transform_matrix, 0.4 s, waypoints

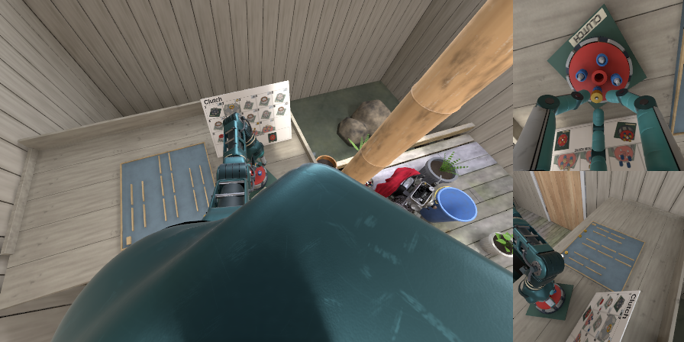R 349 -390 109, 0 0 -100, 98 19 0, 28, tips 0 -24 152, 19 11 152, -19 11 152. Base. Head -53 63. Camera 69 -51 885, 28 -36 -89, -79 -61 0
matrix: -0.194 0.981 0.000 0.349 0.981 0.194 -0.002 -0.390 -0.002 0.000 -1.000 0.109; gripper: 0.028; thumb: 0.000 -0.024 0.152; index: 0.019 0.011 0.152; middle: -0.019 0.011 0.152
base: 0.000 0.000 0.000
head: -0.918 1.097

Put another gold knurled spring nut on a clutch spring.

matrix: -0.571 0.821 -0.004 0.406 0.821 0.571 -0.003 -0.250 0.000 -0.005 -1.000 0.111; gripper: 0.031; index: 0.020 0.012 0.153; middle: -0.021 0.012 0.152
head: -0.916 1.097
